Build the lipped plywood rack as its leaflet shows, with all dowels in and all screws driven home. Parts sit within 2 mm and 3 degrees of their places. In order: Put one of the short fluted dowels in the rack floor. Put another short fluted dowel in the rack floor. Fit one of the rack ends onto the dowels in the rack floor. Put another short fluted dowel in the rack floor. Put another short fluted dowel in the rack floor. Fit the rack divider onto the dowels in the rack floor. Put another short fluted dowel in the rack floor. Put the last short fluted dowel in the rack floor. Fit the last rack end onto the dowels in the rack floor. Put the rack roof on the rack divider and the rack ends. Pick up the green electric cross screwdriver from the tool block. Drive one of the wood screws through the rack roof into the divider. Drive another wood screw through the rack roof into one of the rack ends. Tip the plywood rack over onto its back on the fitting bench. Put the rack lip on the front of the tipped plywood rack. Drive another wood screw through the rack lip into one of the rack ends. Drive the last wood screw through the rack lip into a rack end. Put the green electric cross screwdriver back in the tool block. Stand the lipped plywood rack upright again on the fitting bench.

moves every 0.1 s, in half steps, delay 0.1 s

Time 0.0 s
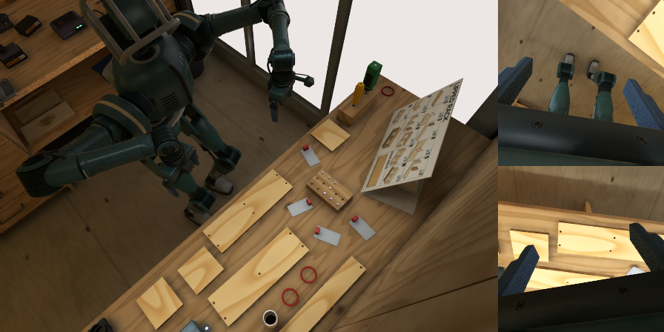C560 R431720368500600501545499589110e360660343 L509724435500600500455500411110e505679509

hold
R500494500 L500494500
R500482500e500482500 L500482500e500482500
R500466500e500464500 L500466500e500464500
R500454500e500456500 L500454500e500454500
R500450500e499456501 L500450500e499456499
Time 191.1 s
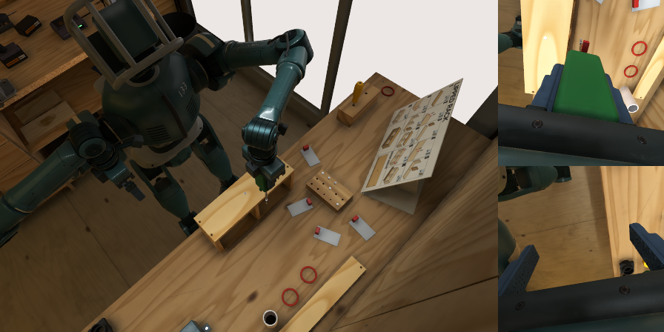C560 R400691351500600501569501427110e340660311 L493698353499600500564501423042e516650423

hold
R511508491 L484498493500504500500
R520516475 L465498484500510500500
R520522455 L444500472500518500500
R509522440 L428500463500522500500e462492453
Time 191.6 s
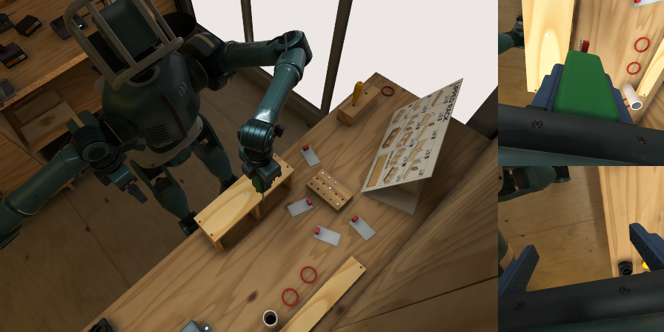C560 R403693347500600501569501428110e341663310 L488698350499600500560501420042e513649419

R483520424 L414498458499526499500e451490444
R457516411 L406496454499528499500e444496437
R443514406497500500500 L402500453500530500500e438500434
R440514409 L405504452500528500500
R445510418 L416506458500526500500
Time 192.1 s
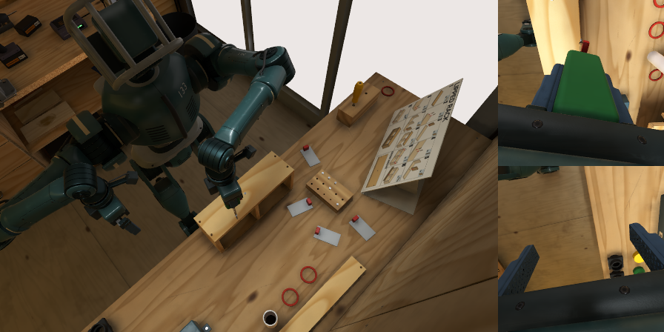C560 R396697328500600501569501428110e329673315 L466699340500600500540500408042e501648405

R452508431 L431506466500522500500
R466506449e475512521 L451504476499516501500
R478504468e485506513 L467502486497510500500
R491500486e495502506 L484500493
R498500496e500500503
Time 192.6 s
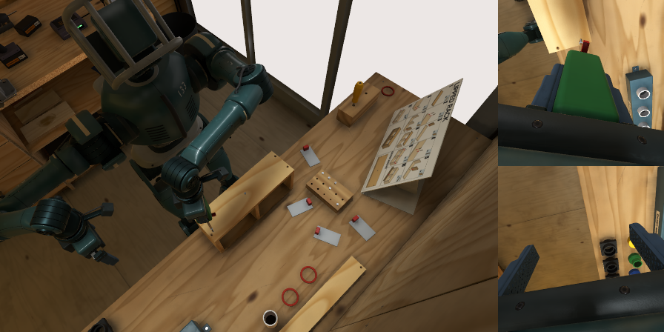C560 R386699311500600501569501428110e319679321 L449700331500600500523500403042e488650395

Re501498501
hold
hold
L496508499
L494516497
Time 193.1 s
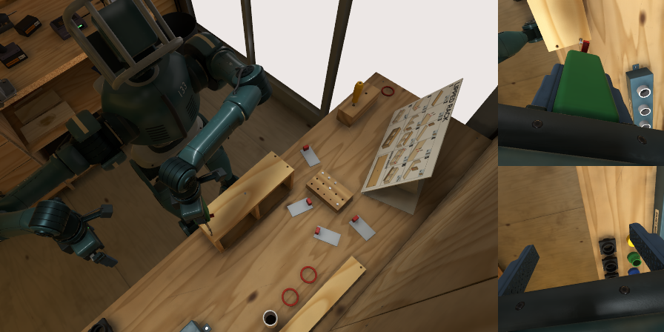C560 R386700311500600500569500428110e319679321 L449700331500600500523500403042e488650395

L496512499
hold
hold
L499502501
L499508501
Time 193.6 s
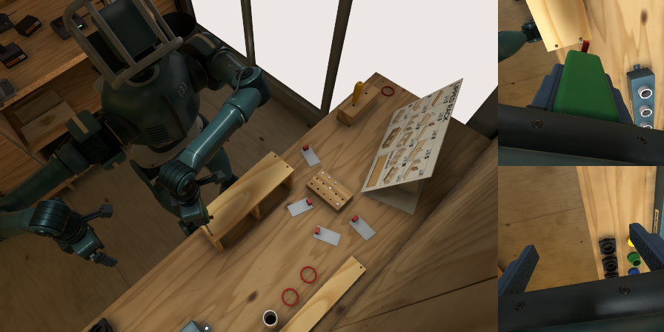C560 R386699311500600500569500428110e319679321 L448703331500600500523500403042e488651394

L499512501
L500512500
L500514500
L500514500
L500508500
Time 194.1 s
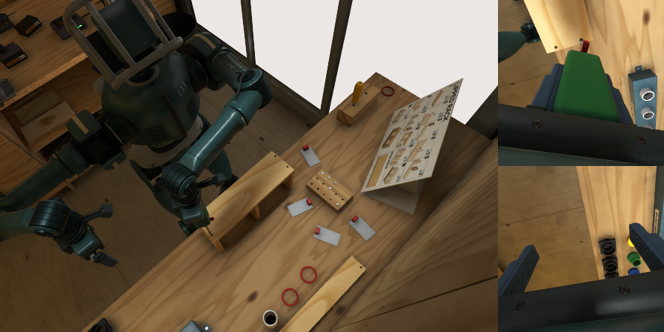C560 R386700311500600500569500428110e319679321 L448707331500600500523500403042e489653394

hold
hold
hold
L500504500
L500510500
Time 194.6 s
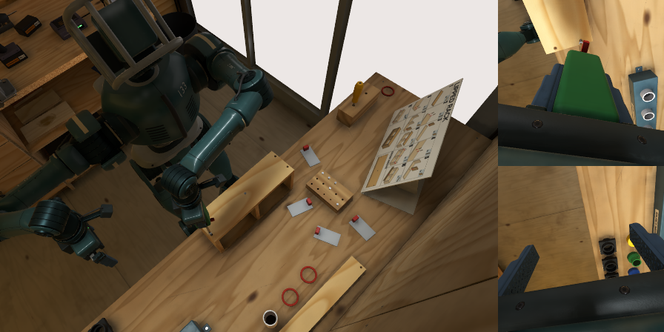C560 R386699311500600500569500428110e319679321 L448708331500600499523499403042e489653394

L501514501
hold
L499512501
L499512499
hold
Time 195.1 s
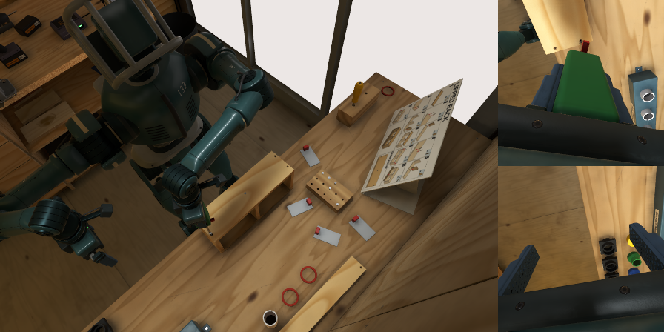C560 R385699311500600500569500428110e319679321 L448708331500600499523499403042e489653394

L500514500
hold
hold
L501512499
hold
